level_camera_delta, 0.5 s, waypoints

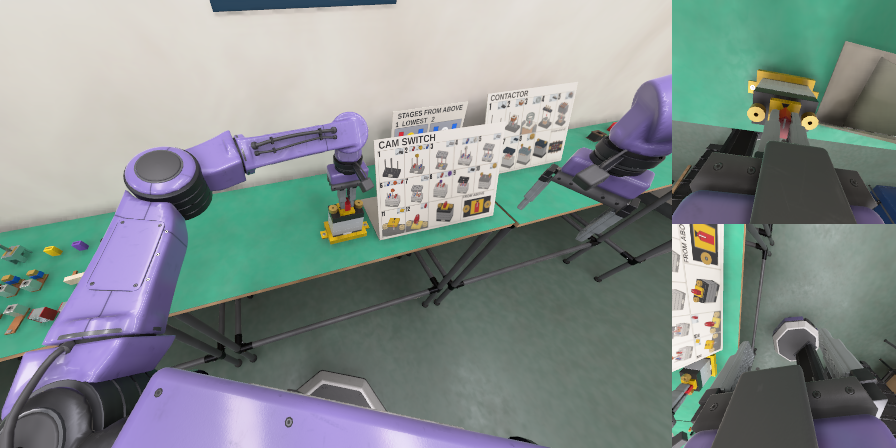R 426 329 289, 0 100 0, 65 0 -76, 94. L 29 454 456, 1 100 2, 96 -1 27, 15. Base. Camera 587, 0 77 64, 100 0 0

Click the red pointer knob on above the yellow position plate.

R500501502500500500500 L499518501499500500485 B500500500
